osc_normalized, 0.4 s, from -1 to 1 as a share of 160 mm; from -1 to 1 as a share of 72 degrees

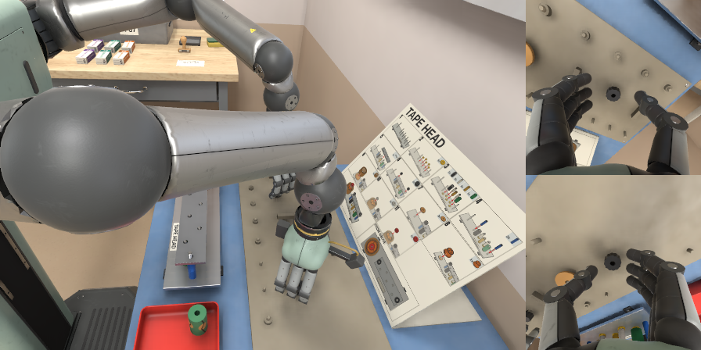R 625 -205 47, 1 0 -100, -53 -85 0, 42, tips 0 -33 145, 23 27 146, 0 27 147, -23 27 147. L 606 66 64, -1 -2 -100, -44 90 -1, 63, tips 0 41 145, 23 -39 147, 0 -39 147, -23 -39 147. Base. Camera 476 -539 583, 14 77 -63, 99 -12 7

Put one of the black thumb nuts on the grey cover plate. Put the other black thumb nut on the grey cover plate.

[0.000, 0.001, 0.000, 0.000, 0.000, 0.000, 0.38, 0.000, 0.001, -0.001, 0.000, 0.006, -0.001, 0.000, 0.006, -0.001, 0.000, 0.006, -0.001, 0.105, 0.073, -0.099, 0.004, 0.005, 0.168, -0.01, 0.000, 0.000, 0.000, 0.000, 0.000, 0.000, 0.000, 0.000, 0.000, 0.000, 0.000, 0.000, 0.000, 0.000, 0.000]
